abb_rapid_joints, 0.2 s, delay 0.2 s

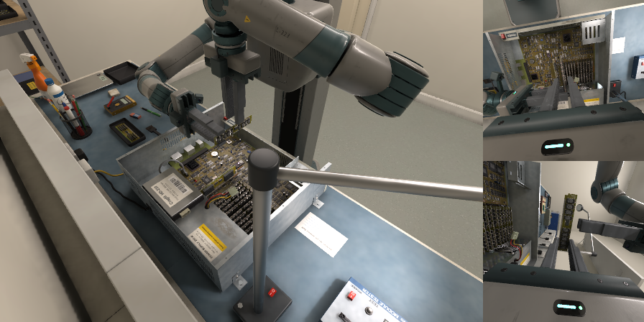R joints 68 16 -69 98 113 -22 50, 583 237 244, 0 100 0, 0 0 100, 24. L joints 108 45 -77 107 111 -111 68, 531 243 285, 0 0 -100, 0 100 0, 22. Torso joints 604. Camera 890 657 677, -47 -52 -71, -72 70 -3
T_ROB_R: MoveAbsJ [68.5,16.1,-69.0,98.2,112.7,-21.9,50.0], vmax, fine, tool0;
T_ROB_R: g_MoveTo 24.3;
T_ROB_L: MoveAbsJ [108.4,44.5,-76.5,106.5,111.1,-110.8,67.5], vmax, fine, tool0;
T_ROB_L: g_MoveTo 22.3;
Set_torso [603.5];

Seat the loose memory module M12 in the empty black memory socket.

T_ROB_R: g_MoveTo 0.0;
T_ROB_L: MoveAbsJ [110.2,46.0,-81.8,108.6,110.9,-106.0,66.8], vmax, fine, tool0;
T_ROB_L: g_MoveTo 18.3;
